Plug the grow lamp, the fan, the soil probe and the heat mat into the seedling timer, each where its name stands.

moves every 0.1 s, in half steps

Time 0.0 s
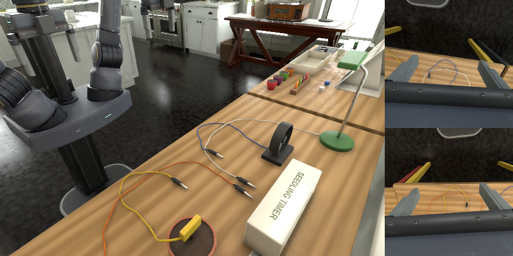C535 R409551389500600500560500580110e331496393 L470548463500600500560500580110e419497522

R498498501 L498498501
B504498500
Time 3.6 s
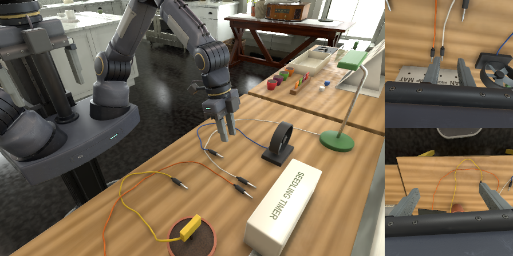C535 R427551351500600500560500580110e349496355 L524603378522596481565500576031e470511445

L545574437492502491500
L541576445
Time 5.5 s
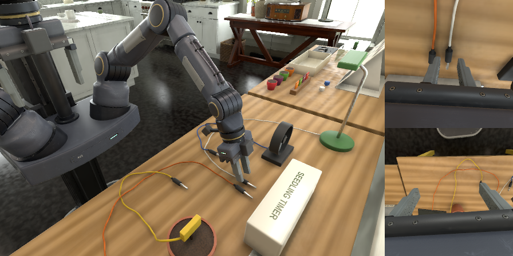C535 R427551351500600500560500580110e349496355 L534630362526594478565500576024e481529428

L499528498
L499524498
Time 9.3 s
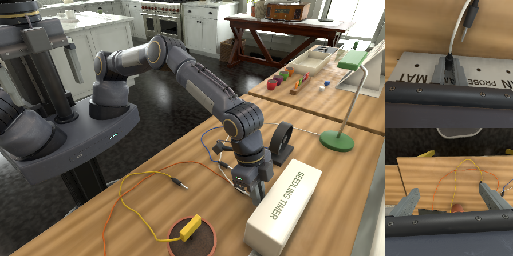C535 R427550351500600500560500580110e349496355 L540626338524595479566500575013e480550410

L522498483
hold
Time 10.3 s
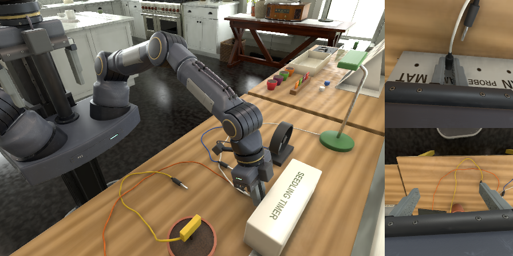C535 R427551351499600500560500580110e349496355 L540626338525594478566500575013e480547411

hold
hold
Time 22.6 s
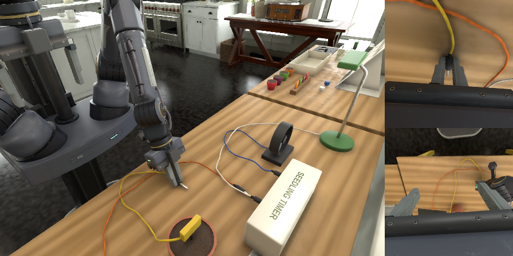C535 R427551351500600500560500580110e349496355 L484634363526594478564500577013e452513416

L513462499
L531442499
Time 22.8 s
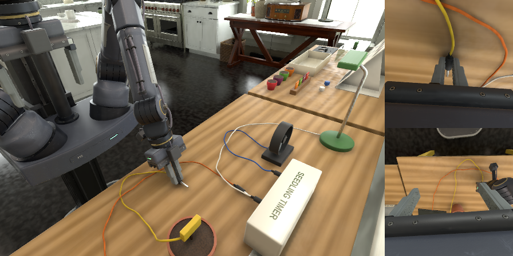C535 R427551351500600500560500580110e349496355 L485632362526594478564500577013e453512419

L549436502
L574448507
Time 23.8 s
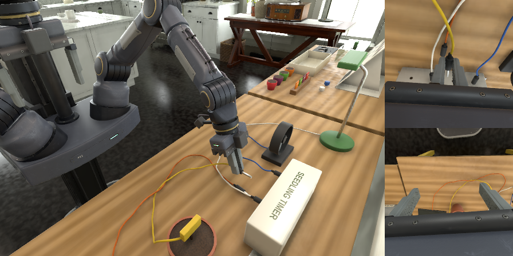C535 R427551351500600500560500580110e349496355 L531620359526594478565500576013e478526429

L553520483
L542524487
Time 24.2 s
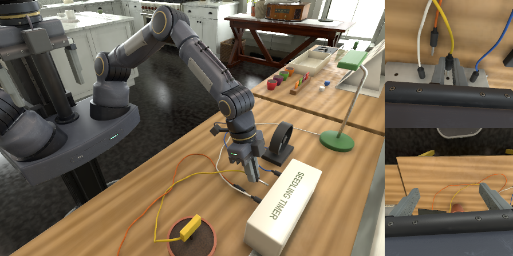C535 R427551351500600500560500580110e349496355 L541625356526594478565500576013e483535425

hold
L498498501
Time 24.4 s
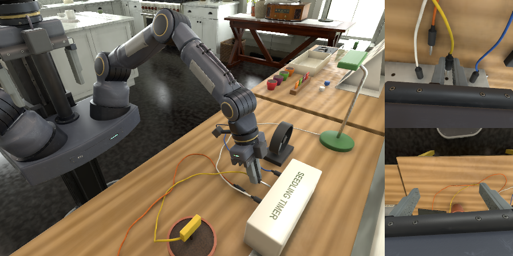C535 R427551351500600500560500580110e349496355 L542626356526594477565500576013e483536425

hold
hold
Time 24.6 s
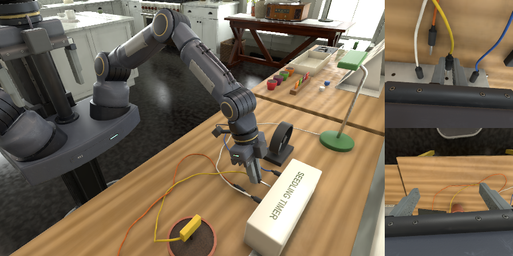C535 R427551351500600500560500580110e349496355 L542626356526594477565500576013e483535425

hold
L506498494503500501500
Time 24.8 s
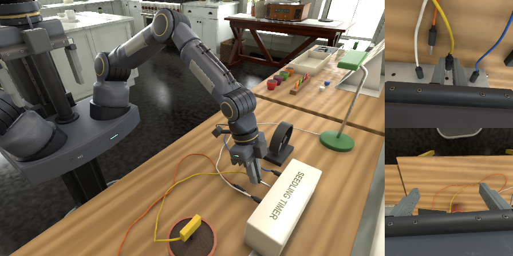C535 R427551351500600500560500580110e349496355 L542626356526594478565500576013e483535425

L513498487504500502500
L520498483
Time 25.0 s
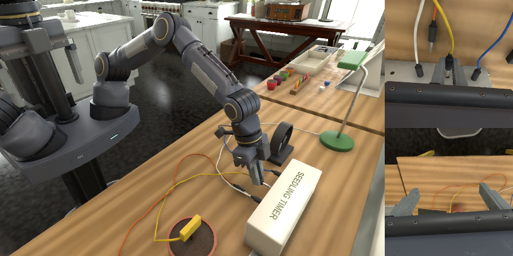C535 R427551351500600500560500580110e349496355 L543626354525595479565500576013e483538423

L522498483
L525498479
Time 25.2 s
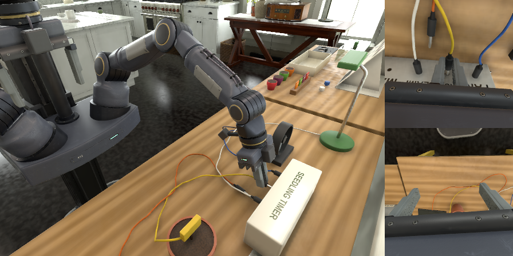C535 R427551351500600500560500580110e349496355 L546626352525595479565500576013e484541422

L525498477
L529498474
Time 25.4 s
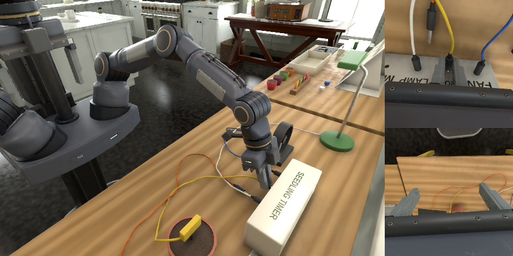C535 R427551351500600500560500580110e349496355 L548626351524595480565500576013e485545419

L529496474
L523496480
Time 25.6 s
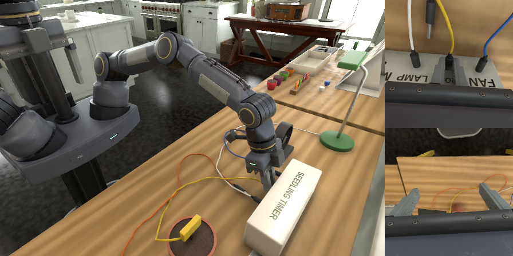C535 R427551351500600500560500580110e349496355 L549626349523595481565500576013e485550417

L516496487
hold
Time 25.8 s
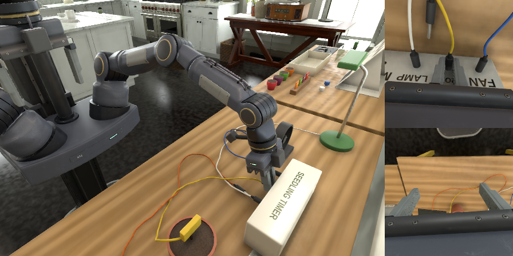C535 R427550351500600500560500580110e349496355 L549626349523596481565500576013e485551416

hold
L508496495
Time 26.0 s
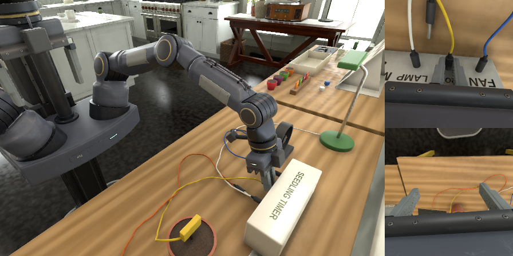C535 R427551351500600500560500580110e349496355 L549626349523596481565500576013e485551416

L500496500
L498496501
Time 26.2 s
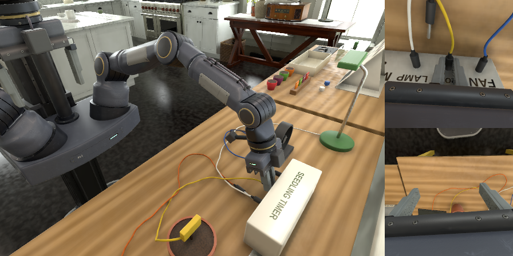C535 R427551351499600500560500580110e349496355 L549626349524595480565500576013e485549417

L498494501496500498517
hold
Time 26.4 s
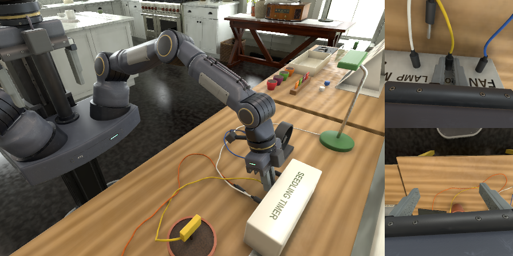C535 R427551351500600500560500580110e349496355 L549626349524595479565500576013e485548418

L499494498499500498500
hold
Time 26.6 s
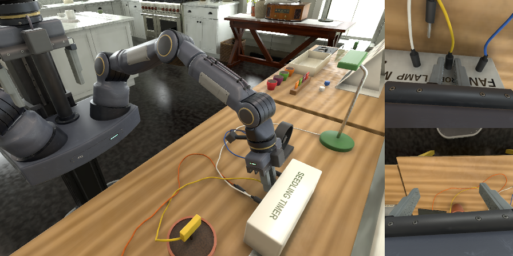C535 R427551351500600500560500580110e349496355 L550626349524595479565500576018e485548418

hold
L498500504
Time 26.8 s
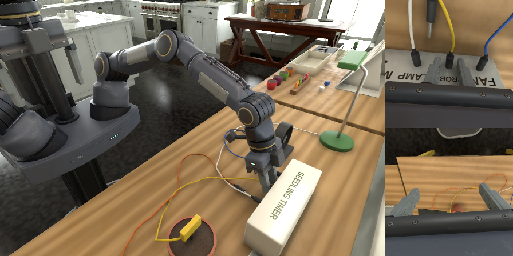C535 R427551351500600500560500580110e349496355 L550625349524595479565500576030e485548418

hold
hold
hold
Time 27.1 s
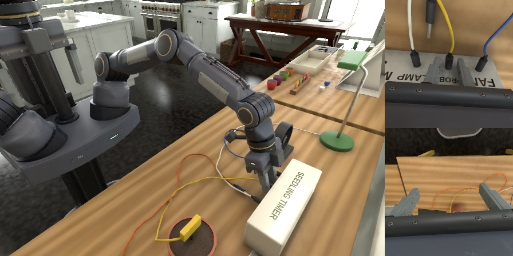C535 R427551351500600500560500580110e349496355 L549626349525595479565500576030e485548418

L493482504
L483468511
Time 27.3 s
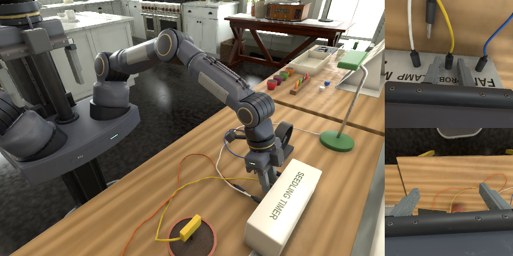C535 R427551351500600500560500580110e349496355 L549626349524595479565500576030e485547418

L461462518499506498500e494444532
L441474523499510498500
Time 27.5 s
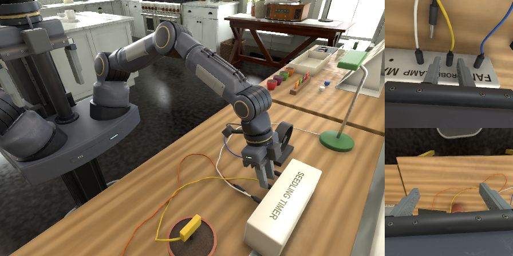C535 R427551351500600500560500580110e349496355 L546621351525595479566500575030e484541421

L428492525497514499500
L428514520497514499500
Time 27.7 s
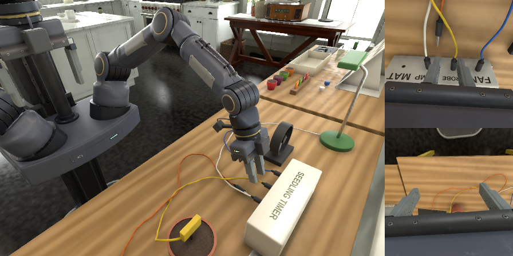C535 R427551351500600500560500580110e349496355 L539620353524594477570500572030e482534426

L440522515500512500500
L460518509500510500500
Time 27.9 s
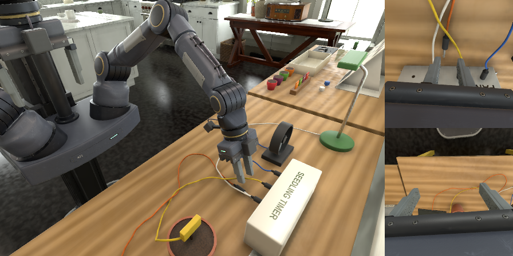C535 R427551351500600500560500580110e349496355 L532622355524594475573500568030e481530428

L479510504
hold
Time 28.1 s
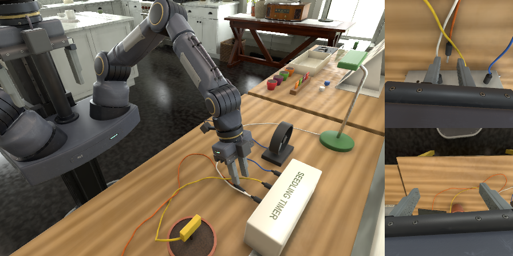C535 R427551351500600500560500580110e349496355 L530624355523594474575500567030e481529428

L497498502
hold
L502498499500500500494
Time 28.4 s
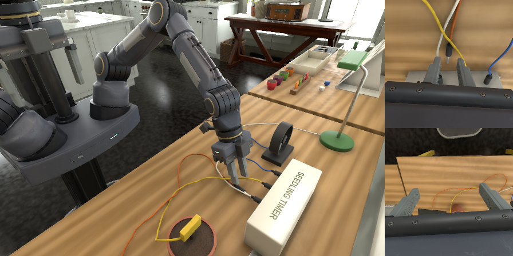C535 R427551351500600500560500580110e349496355 L530624355523594475575500567030e481529428

L516500487500502500500
L527506475500504500490
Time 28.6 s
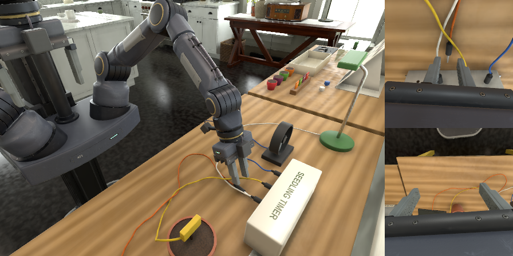C535 R427551351500600500560500580110e349496355 L531624354523594474575500566030e481531428

L529524474500504500500
L521540481
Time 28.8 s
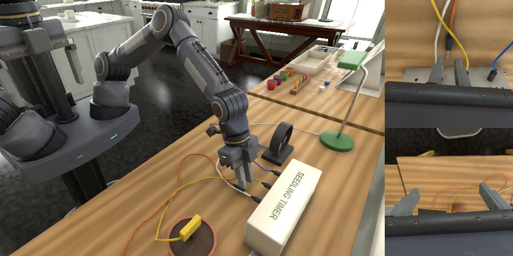C535 R427551351500600500560500580110e349496355 L534626351522594474576500565020e483535425

L511546491
L501538497
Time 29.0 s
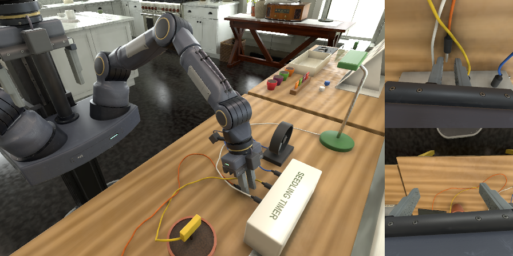C535 R427551351500600500560500580110e349496355 L536631350522594474576500565020e484539423

L491524504
L484508508
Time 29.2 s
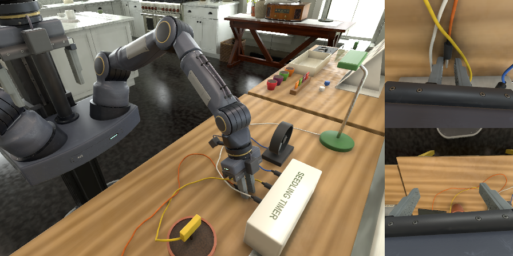C535 R427551351500600500560500580110e349496355 L536633350522594474576500565020e485540423

L480498513
L480498517
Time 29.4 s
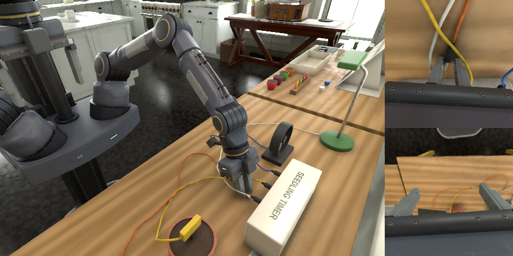C535 R427551351500600500560500580110e349496355 L534634351522594474576500565020e484539423

L481498519
L484500520
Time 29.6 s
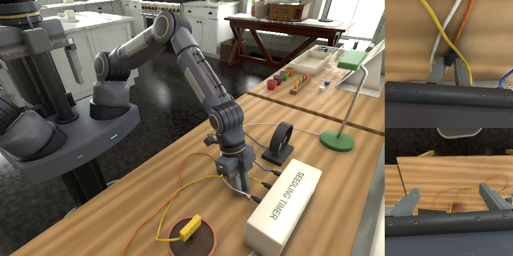C535 R427551351500600500560500580110e349496355 L532634352522594474576500565020e483537424

L490500514
L494498506
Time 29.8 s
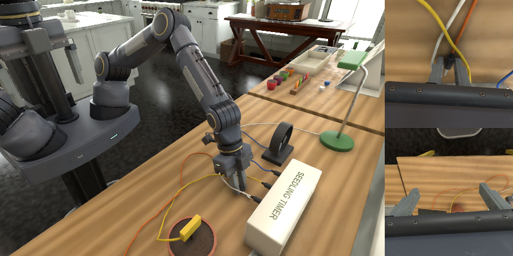C535 R427551351500600500560500580110e349496355 L531634354522594474576500565020e483535425

hold
L498498501500502500481
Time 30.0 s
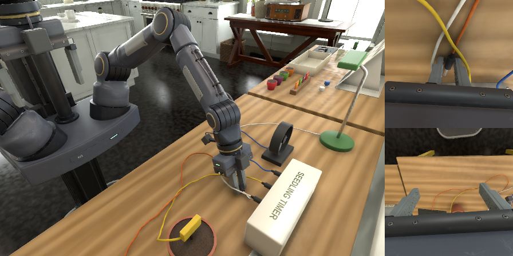C535 R427551351500600500560500580110e349496355 L531634354522594474576500565020e483535425

hold
L499498503500500500500
